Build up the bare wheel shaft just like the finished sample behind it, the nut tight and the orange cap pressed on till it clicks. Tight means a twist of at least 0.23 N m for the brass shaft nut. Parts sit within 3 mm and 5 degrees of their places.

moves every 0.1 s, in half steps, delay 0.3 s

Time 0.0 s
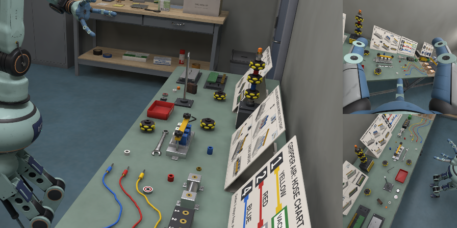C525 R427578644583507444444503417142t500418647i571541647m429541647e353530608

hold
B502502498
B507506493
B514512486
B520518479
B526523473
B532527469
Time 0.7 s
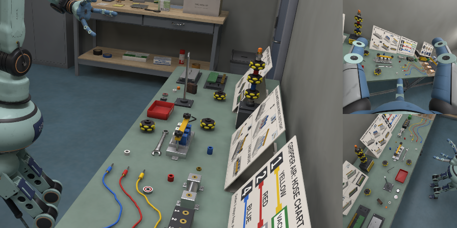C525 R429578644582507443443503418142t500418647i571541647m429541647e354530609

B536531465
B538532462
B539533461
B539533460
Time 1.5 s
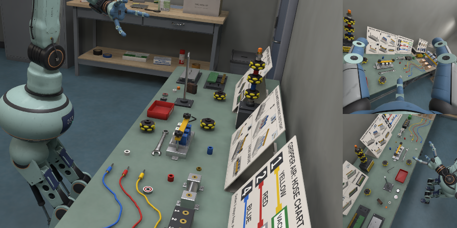C525 R462578654568507427427503432142t500418647i571541647m429541647e380530633

B520517480
B514512486
B507506493
hold
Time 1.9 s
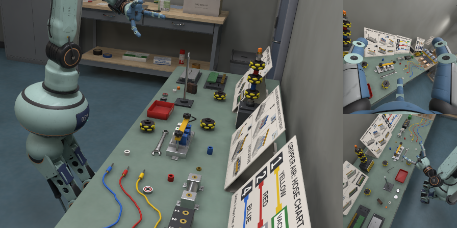C525 R478579656562507422421503438142t500418647i571541647m429541647e394530643

hold
hold
hold
hold
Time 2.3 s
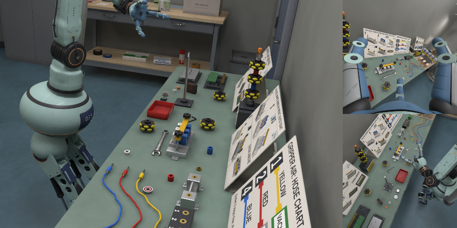C525 R481579656560507420420503440142t500418647i571541647m429541647e399530646

hold
hold
hold
hold
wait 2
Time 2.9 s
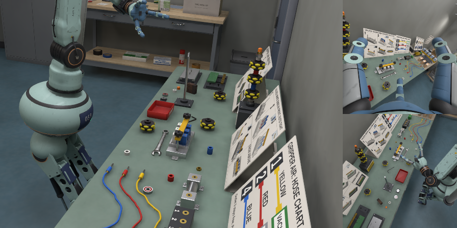C525 R480578656560507420420503440142t500418647i571541647m429541647e398530646

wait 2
R502500502t500501500i499500500m501500500
R514496513507500497500t500512500i490494500m510494500
R528492525513500494500
R541498542522502492500t500510499i491495499m509495499
R551508556528502489500t500507499i491495499m509495499
R550522562533500488500t500506500i490495500m510495500
R542534561534500490500t500505500i490494500m510494500
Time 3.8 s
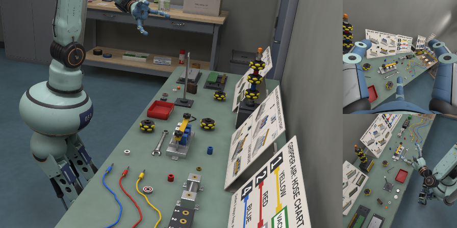C525 R483578659560510421420508440127t500428647i562536647m438536647e400530648

R532542557534502492500t500506500i489494500m511494500
R529548554536504492500t500507500i490494500m510494500
R524550549536504494500t500508500i490494499m510494499
R518552544537504497500t500509500i490494495m510494495
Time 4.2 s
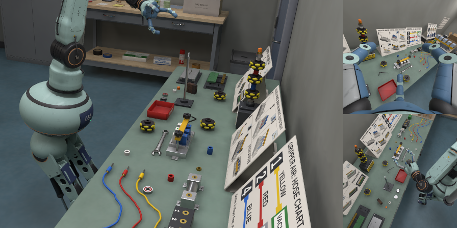C525 R494582671560523424421528446105t500436647i551530647m449530647e408531657

R515552539537504497500t500509500i490494491m510494491
R512552537537504497500t500509500i488493488m512493488
R510554536537506499500t500512495i495497494m505497494
R508554534537506499500t500512491i497498495m503498495
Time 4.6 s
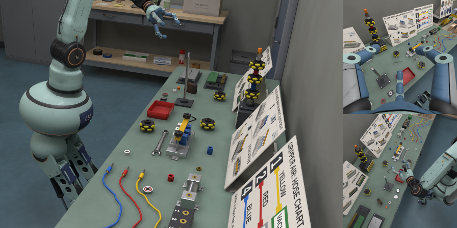C525 R499594683559541430420544459078t500446646i538522645m462522645e414533664

R508554532536508501500t500512489i498499498m502499498
R505554529536508501500t500511493i497498498m503498498
R505556529536508501500t500513497i487492492m513492492
R503556529536510503500t500498501i499500499m501500499
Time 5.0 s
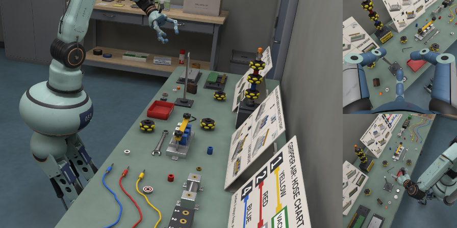C525 R501606691557558441420555477053t500461642i528516635m472516635e416534666

R503558527536510505500t500497497i503502501m497502501
R502558525534510504500t500498498i502502502m498501502
R500560524536512505500t500501498i503502502m497502502
R500560522536512505500i502501501m498501501
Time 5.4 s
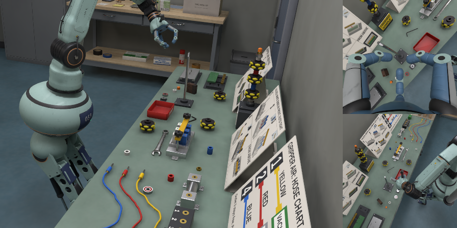C525 R502619698552572455419558498033t500473635i520511629m480511629e419535668

R502560523533514508500
R500560522530516512500
R500562520528516515500
R500562520527516519500
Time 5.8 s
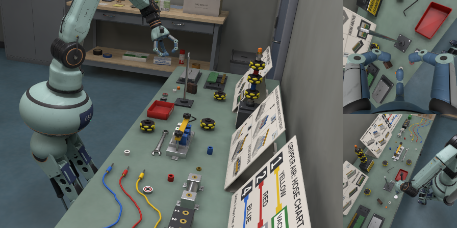C525 R503633704547584471418553520042t500470633i525515632m475515632e422536669

R501560518522518522500
R499562516520520526500
R499564516518520526500
R499568514516520525500
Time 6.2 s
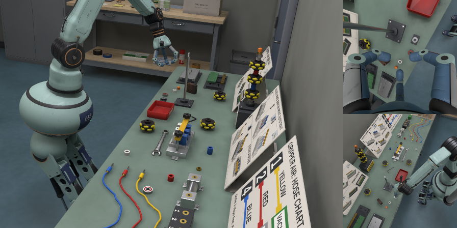C525 R502647709534593485416537540044t500470633i526515633m474515633e428539671

R500568512514522523500
R500568510512522521500
R499556506509518516500
R500540502506512509500
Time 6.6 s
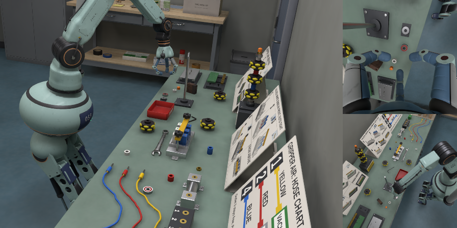C525 R502661713513599494419515557044t500470633i526515633m474515633e439546675

R500522500503506505500
hold
hold
hold
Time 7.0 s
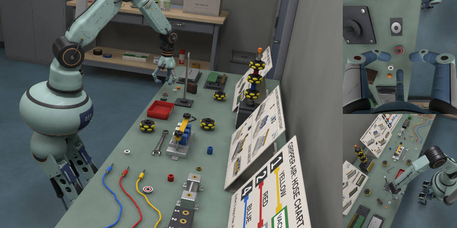C525 R501674715501600500427501568044t500470633i526515633m474515633e447553678

hold
R502514502
R503530505
R505546505
R505556505
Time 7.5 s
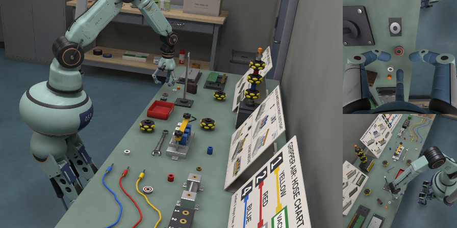C525 R501675715500600500427500568044t500470633i526515633m474515633e448554678

R503556505
R502546502
R500532500
R500522500
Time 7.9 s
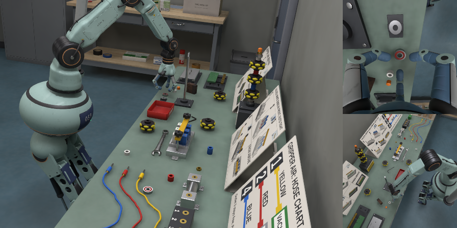C525 R502684716500600500427500568044t500470633i526515633m474515633e453559681

R500512500500502500500
hold
Rt500499500
hold
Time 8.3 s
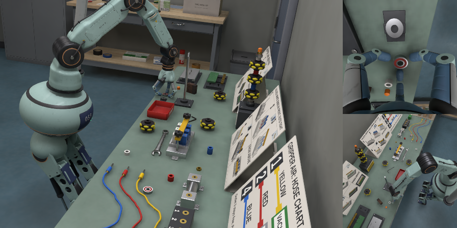C525 R503692716500600500427500568043t500471633i526515632m474515632e456564683

Rt500505501i496498501m504498501
R500500500
R500498500t500505500i496498500
Rt500503500i495497500m504497500
Rt500503500i495497500m504497500
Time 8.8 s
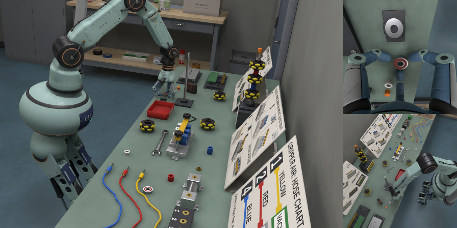C525 R503692716500600500428500569039t500473633i524514632m476514632e456564683

Rm504497500
Rt500503500i495497500m505497500
Rt500499499i498499499m502499499
R500498500t500501498i496498497m504498497
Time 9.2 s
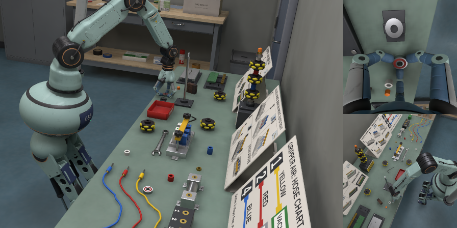C525 R503692716500600500428500569029t500477633i519511633m480511633e456564683

R500490500t500504497i493496495m507497495
R500480500t500505497m507496495
R498470500m506497496
R500462500
R500464500m505496497
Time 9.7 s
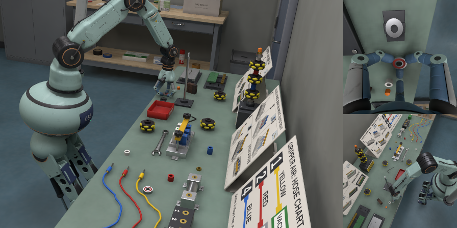C525 R503691716500600500428500569026t500477632i518510632m482510632e455563683

R500472500
R500486500
R500496500
hold
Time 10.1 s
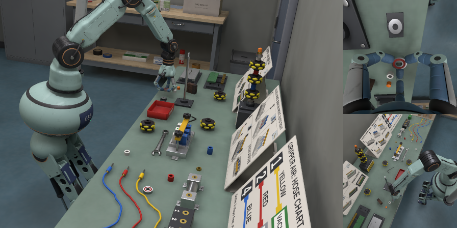C525 R502683716500600500428500569026t500478632i517510632m482510632e452559681

hold
R500492500500506500500t500508496i490493493m510494494
R500482500500514498500t500512493i485490488m515491489
R500472500503524496500
R500464498505532495500
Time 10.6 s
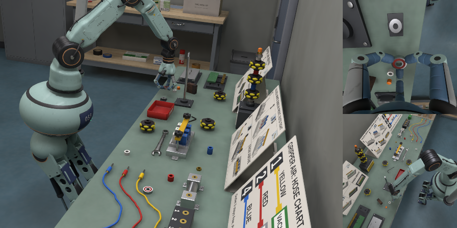C525 R502682716500600500428500569026t500478632i517510632m482510632e452558681

R502460498505536493500
R502460498505536493500
R502460498507534493500
R502458498510534492500
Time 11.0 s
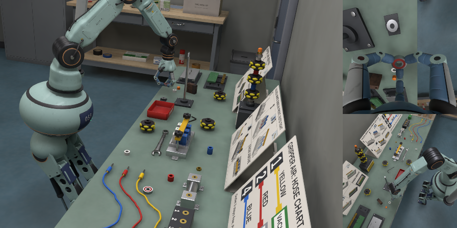C525 R503676716503600502441500580025t500478632i517510632m482510632e448554679

R502460498510536492500
R502460498509536494500
R505460497509536494500
R505460497511534494500
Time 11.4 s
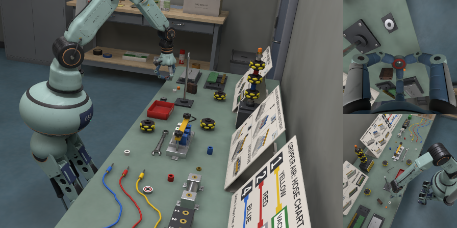C525 R503667716510599506464498593025t500478632i517510632m482510632e442548675

R505462497511534494500
R507462497511534494500
R507460497513534494500
R507460495513534496500
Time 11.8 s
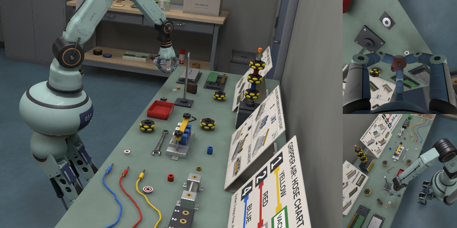C525 R504658716517598511491491599025t500478632i517510632m482510632e436543671

R507460493513534498500
R509460496513536498500
R509460496512536500500
R509460494512536502500i485489488m515490489
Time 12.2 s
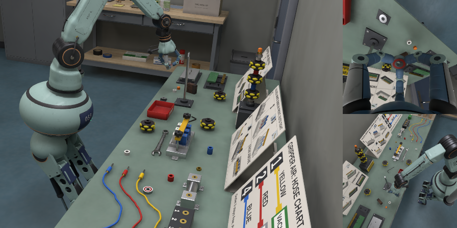C525 R506649715524596514517481597025t500478632i517510632m482510632e431540667

R512460492509536504500
R514458492509534508500
R512460492508534510500
R514462492506536511500
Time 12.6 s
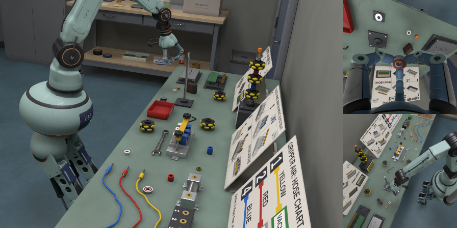C525 R508640714528594516542473586025t500478632i517510632m482510632e426537664

R514462490504534513500
R516462491504534513500
R516464489504536513500
R517464487501536514500
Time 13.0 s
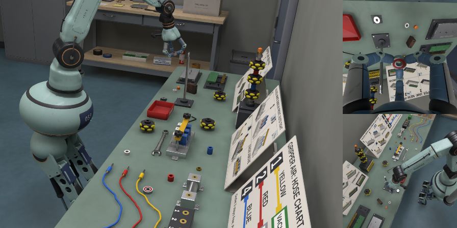C525 R511631712526595515565471570025t500478632i517510632m482509632e425537663

R517466487499534514500
R519468485499534514500
R520470481499534514500
R522472480500534512500
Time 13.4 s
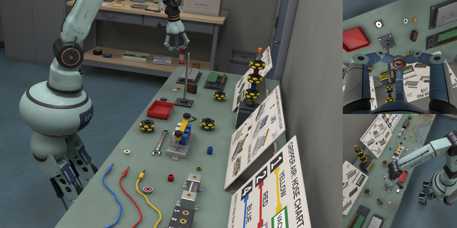C525 R514623709519598511584478549025t500478632i517510632m482509632e428538663

R522478478500536512500
R525482476498536512500
R527490473498534512500
R528496471498536510500
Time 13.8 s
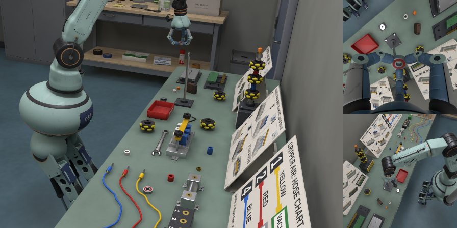C525 R518616705512599507596487525025t500478632i517509632m482509632e433540664

R527504473498536510500
R525512476497532508500
R520514481497526506500
R512510488499518504500
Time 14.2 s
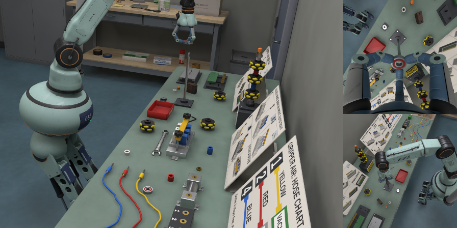C525 R523613699504600504600496497025t500478632i517509632m482509632e440545665

R505506495500508500500
hold
hold
hold
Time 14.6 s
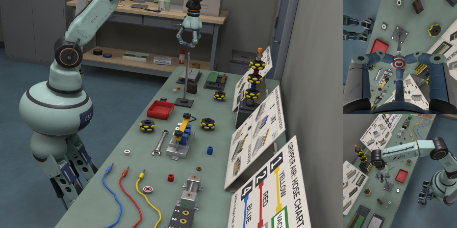C525 R528616695499600502597501478025t500478632i517509632m482509632e446549665

R501514496
R499528492502500502500i486488488m515490489
R499528494
R500522498
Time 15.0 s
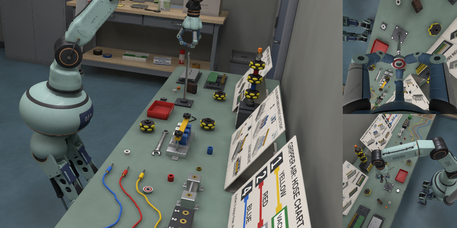C525 R528616694500600502597500477025t500478632i517509632m482509632e445549665

R500522500
R500524502
R499526504
R497524504
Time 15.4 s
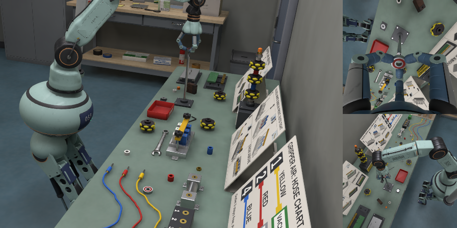C525 R528622693499600503597502477025t500478632i517509632m482509632e446549665

R500520500
R500514498
R501508494
R501506492
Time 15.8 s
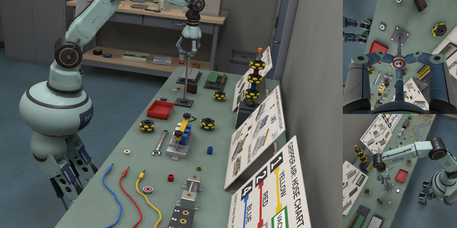C525 R528627694499600503597501477025t500478632i517509632m482509632e447550665

R503508494m514489490
R500506500
hold
hold
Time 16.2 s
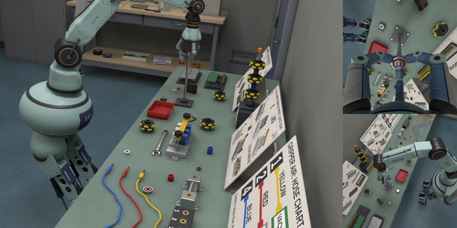C525 R528629693499600503597501477025t500477632i518508632m483509631e447550665

hold
R498504498498500491500
R498510500495500485500
R496514499492502476500
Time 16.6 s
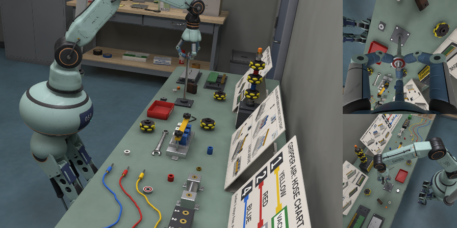C525 R528630693499600503597501477025t500477632i518508632m483509632e447550665

R496520499492502468500
R494520499490500464500
R494522499488500463500
R494526499488500463500
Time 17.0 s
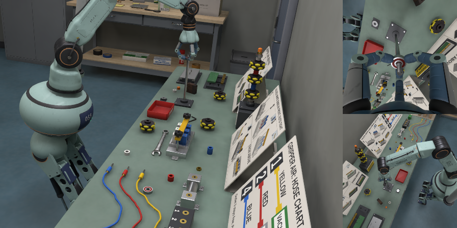C525 R528632693513599498596487476025t500477632i518508632m483509632e443547665

R494534499488500463500t500510497i484490488m512488489
R494542499490500464500
R494552499490500466500t500507501i483489487m512486489
R494576499494500479500
